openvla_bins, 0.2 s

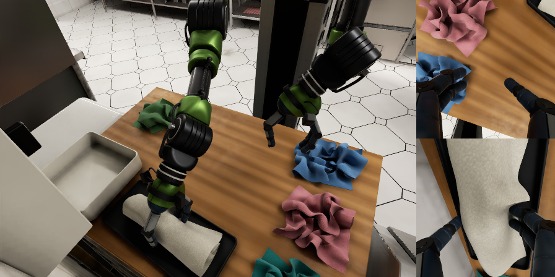R -95 211 584, -7 84 54, 59 -40 70, 74, tips 0 -46 146, 12 45 147, -12 45 147. L 198 12 612, -3 81 59, -99 -10 10, 60, tips 0 39 145, 12 -38 147, -12 -38 147. Base. Camera 600, -7 -69 -72

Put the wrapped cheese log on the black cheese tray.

128 128 128 128 128 128 141 128 130 128 128 126 128 128 126 128 128 128 128 128 128 128 122 128 128 128 128 128 128 128 128 128 128 128 128
